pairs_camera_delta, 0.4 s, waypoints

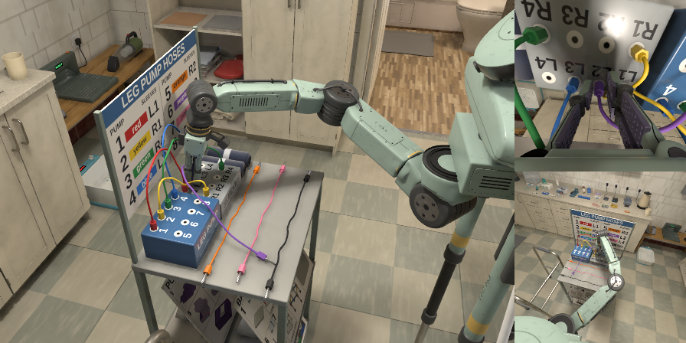R -178 7 1260, -17 77 62, -13 60 -79, 21. Camera 858, -1 -80 -60

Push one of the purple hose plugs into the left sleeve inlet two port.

position x=+5 y=-2 z=+0 rotation rx=-0.1 ry=+0.5 rz=+0.3 grip=+1
